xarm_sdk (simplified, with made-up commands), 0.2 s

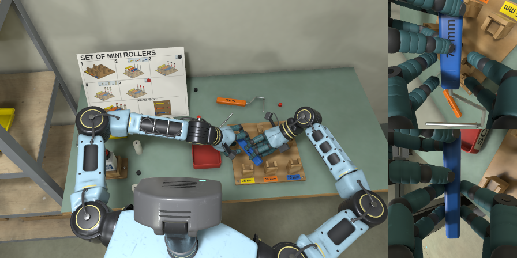R 464 -127 1013, -32 65 -69, 49 -51 -71, 12, tips 19 -14 130, 19 14 131, -19 14 131, -19 -14 130. L 493 -81 1014, 40 -59 -70, -51 49 -71, 34, tips 19 25 130, 19 -26 131, -19 -25 131, -19 24 131. Base. Camera -97 -80 1992, 52 15 -84, 24 -97 -2
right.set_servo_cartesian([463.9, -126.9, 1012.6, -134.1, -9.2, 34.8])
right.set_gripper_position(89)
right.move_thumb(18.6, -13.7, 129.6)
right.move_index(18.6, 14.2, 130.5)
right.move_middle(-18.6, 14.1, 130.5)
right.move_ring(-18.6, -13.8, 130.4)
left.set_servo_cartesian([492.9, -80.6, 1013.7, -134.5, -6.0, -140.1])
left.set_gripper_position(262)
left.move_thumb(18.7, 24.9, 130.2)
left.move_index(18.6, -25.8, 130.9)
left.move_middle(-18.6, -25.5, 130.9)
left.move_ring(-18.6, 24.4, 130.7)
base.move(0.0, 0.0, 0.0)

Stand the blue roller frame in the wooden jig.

right.set_servo_cartesian([463.8, -126.8, 1012.7, -134.1, -9.2, 34.7])
right.set_gripper_position(0)
right.move_thumb(18.6, 16.3, 110.6)
right.move_index(18.6, -29.8, 93.6)
right.move_middle(-18.6, -29.9, 93.5)
right.move_ring(-18.6, 30.1, 94.5)
left.set_servo_cartesian([493.0, -80.7, 1013.8, -134.5, -6.0, -140.1])
left.set_gripper_position(337)
left.move_thumb(18.7, 29.6, 130.7)
left.move_index(18.6, -30.7, 130.9)
left.move_middle(-18.6, -30.5, 130.9)
left.move_ring(-18.6, 30.0, 131.3)
base.move(-0.3, 0.2, 0.0)
